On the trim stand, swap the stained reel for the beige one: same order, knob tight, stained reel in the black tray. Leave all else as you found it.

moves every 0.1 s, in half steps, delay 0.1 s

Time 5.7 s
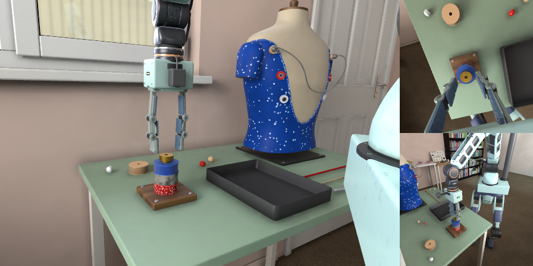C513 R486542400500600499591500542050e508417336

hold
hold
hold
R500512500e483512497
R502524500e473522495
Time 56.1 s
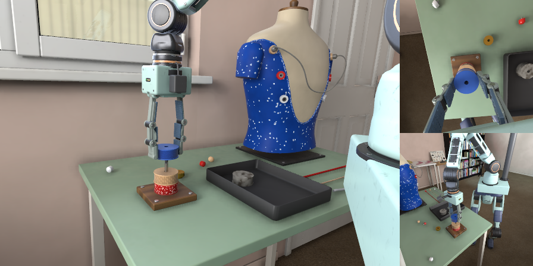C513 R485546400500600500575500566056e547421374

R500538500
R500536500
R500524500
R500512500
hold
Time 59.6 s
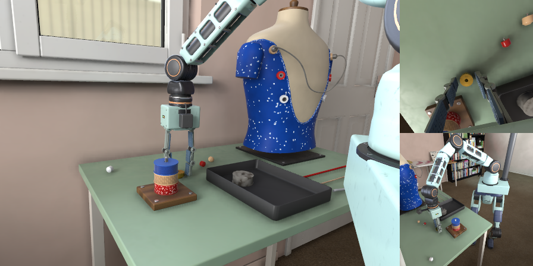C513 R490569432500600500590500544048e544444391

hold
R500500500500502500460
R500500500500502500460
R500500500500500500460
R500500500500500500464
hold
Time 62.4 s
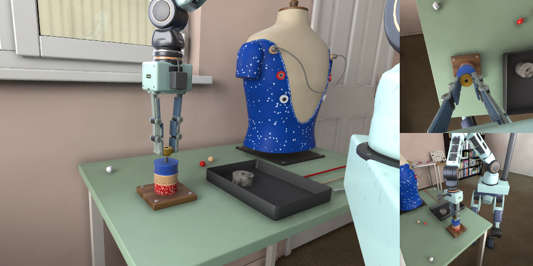C513 R485543400500600500576500565029e548419372

R500504500
R500508500
R500510500
R500510500
R500510500
R500510500
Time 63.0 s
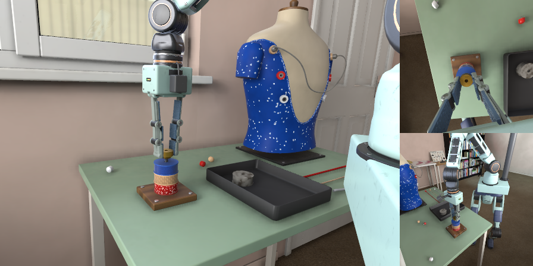C513 R485545400500600500576500565029e547420373

R500506500
R500502500
hold
hold
R500502500500546500500
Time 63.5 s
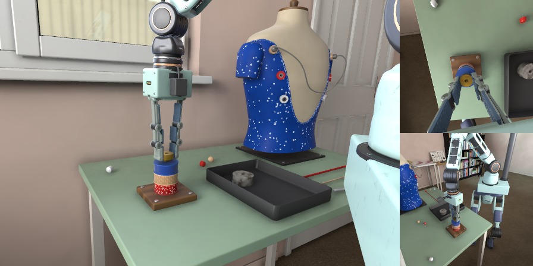C513 R485547401500600500576500565029e547421374

R500502500500592500500
R498502500500608500500
R498502500500610500500
R498502500498610500500
R498502500498610500500
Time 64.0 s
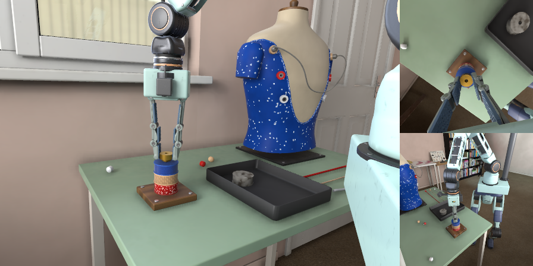C513 R485547401500600500597500474029e540417367

R498502500500608500500
R498502500500610500500
R498502500500610500500
R498502500500612500500
R498502500498610500500
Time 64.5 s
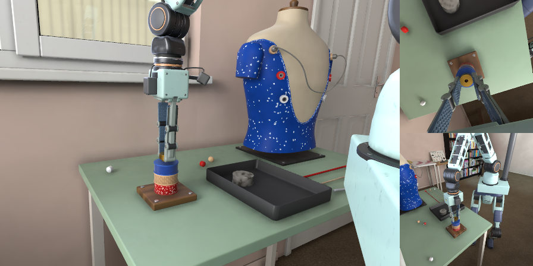C513 R485547401500600500526500403029e532415360

R498502500498610500500
R498502500498608500500
R498502500498610500500
R498502500498610500500
R498502500498608500500e479502485
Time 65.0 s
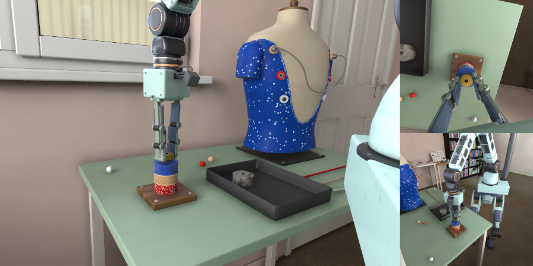C513 R485547400500600501429500429029e525414354

R498502500498610500500
R498502500498610500500
R498502500498610500500
R498502500500610502500
R498502500500610502500
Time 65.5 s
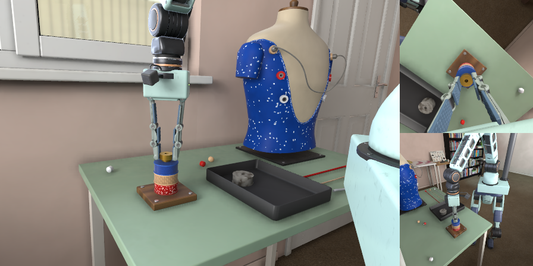C513 R485547400500600500403500526029e519415348

R498502500500610500500
R498502500500610500500
R498502500500610502500
R498502500500608502500
R498504500500608500500
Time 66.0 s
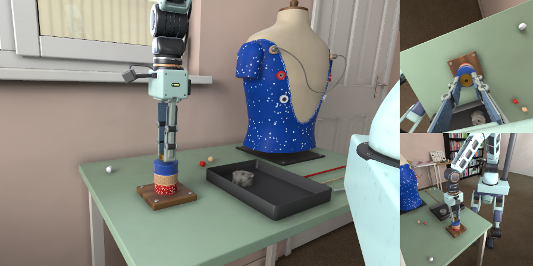C513 R485547400500600500474500596029e511417342

R498504500500610500500
R498504500500612502500
R498504500500610500500
R498504500500602500500
R498502500500564500500
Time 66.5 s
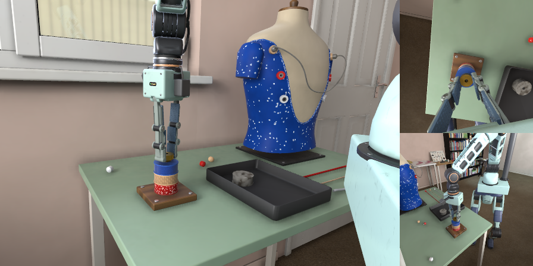C513 R485547401500600500569500572029e503421335

R498502500500522500500
hold
hold
R500500500500500500500
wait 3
R500500500500498500512
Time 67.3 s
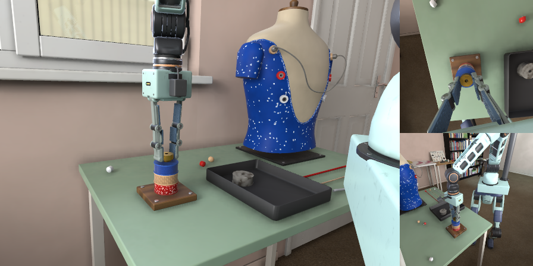C513 R485547401500600500576500564029e502422334

hold
hold
hold
R500502500500498500500
R500502500500462500500
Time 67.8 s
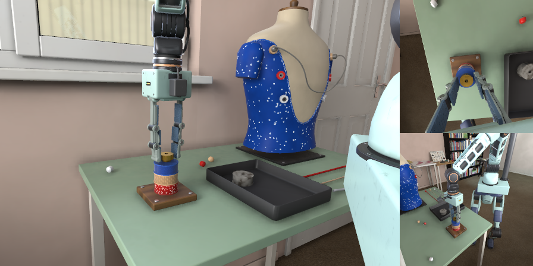C513 R485547401500600500576500565041e502422334

R498502500500416500500
R500500500500394500500
R500500500500392500500
R500500500500390500500
R500500500500388500500
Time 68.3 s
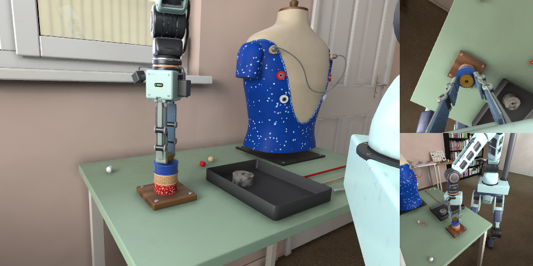C513 R485547400500600500503500600041e509418340

R500500500500390500500
R500500500500392500500
R500500500500392500500
R502500500500392500500
R500498500500390500500
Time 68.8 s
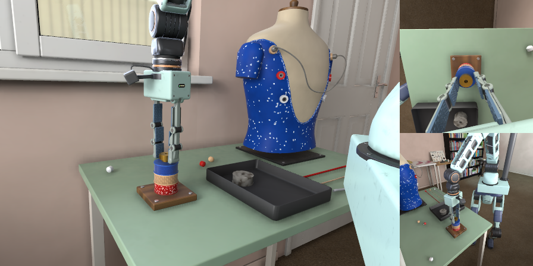C513 R485547400500600500415500553041e517415347

R500498500500390500500
R500500500500392500500
R502502500500390500500
R500500500500390500500
R500500500500390500500
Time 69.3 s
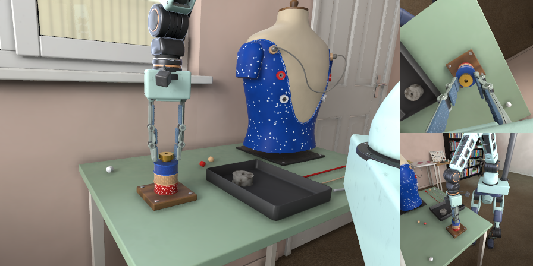C513 R485547400500600500412500452041e524414353

R500500500500392500500
R500500500500392500500
R500500500500390500500
R500500500500390500500
R502500500500390500500
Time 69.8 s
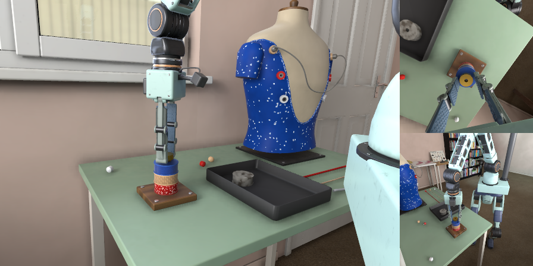C513 R485547401500600500497500400041e531415359

R502500500500390500500
R500500500500392500500
R500500500500390500500
R500500500500392500500
R500500500500392500500
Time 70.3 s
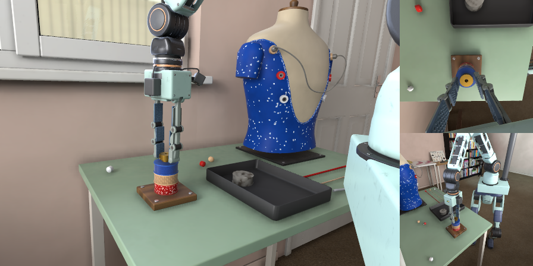C513 R485547401500600500585500447041e538416365

R500500500500390502500
R500500500500390502500
R502500500500390500500
R500500500500394500500e532518529
R500500500500428500500
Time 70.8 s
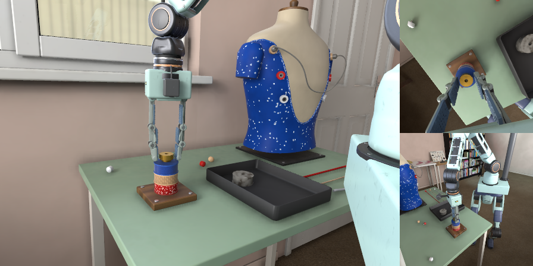C513 R485547401500600500588500547041e546420373

R502500500500472500500
hold
hold
R500500500500500500460
hold
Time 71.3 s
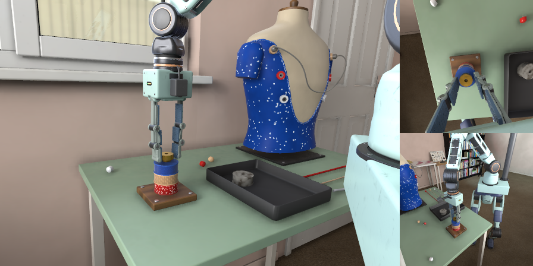C513 R485547401500600500575500566041e547421373

hold
hold
hold
hold
R500500500500518500500
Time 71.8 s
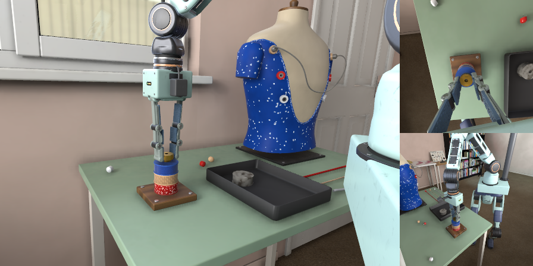C513 R485547400500600500575500566029e547421373

R500500500500560500500
R500500500500596500500
R500500500500610500500
R500500500500610500500
R500500500500610500500
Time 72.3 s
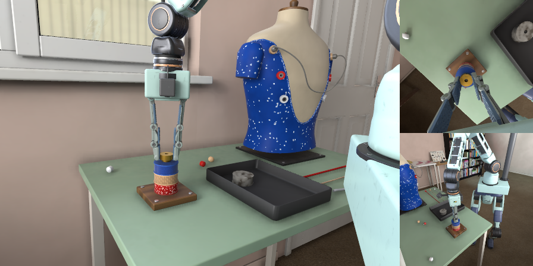C513 R485547400500600500599500489029e540417367

R500500500500610500500
R500500500498610500500
R500500500498608500500
R500500500500610500500
R500502500500610500500
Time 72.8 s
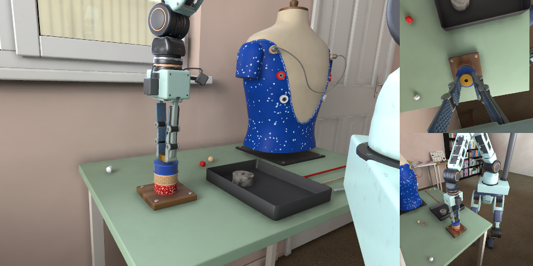C513 R485547400500600500540500408029e533415361

R500502500500610500500
R500502500500608500500
R500502500498610500500
R500502500498610500500
R500502500498610500500
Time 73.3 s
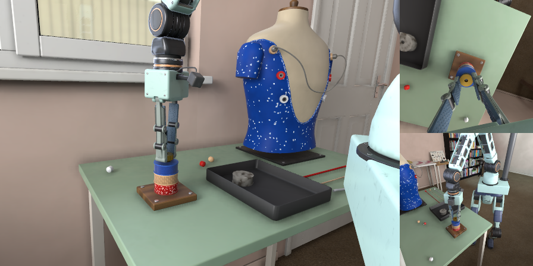C513 R485547401500600501440500420029e526414354

R500502500498610500500
R500502500498610500500
R500502498498608500500
R500502498498610500500
R500502498498610500500
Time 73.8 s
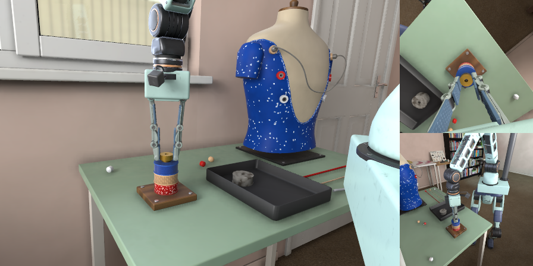C513 R485547401500600501401500511029e519415348

R500502498498610500500
R500502498498608502500e481506485
R500502498498610502500
R498502498500610500500
R498502498500610500500
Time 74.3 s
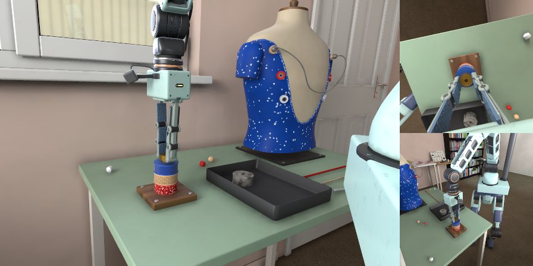C513 R485547401500600500460500592029e512417342

R498502500500610500500
R498502500500610500500
R498502500500610500500
R498502500498610500500
R498502500498592500500
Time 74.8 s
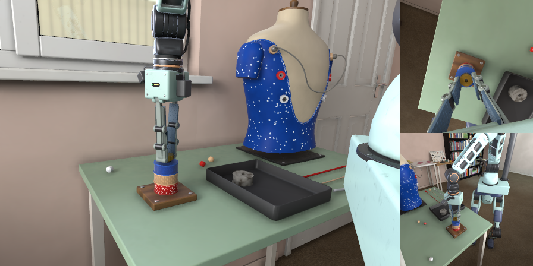C513 R485547400500600500559500581029e504421335

R498502500500550500500
hold
R498502500500502500500
hold
hold
